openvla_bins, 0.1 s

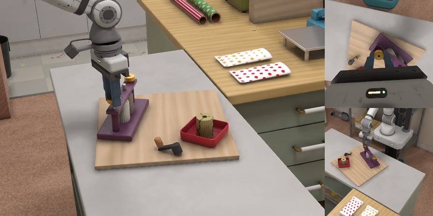R -120 -23 1317, 6 88 47, -51 -38 77, 27. Camera 708, -4 -88 -47

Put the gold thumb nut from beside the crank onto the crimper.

128 129 129 128 128 128 55
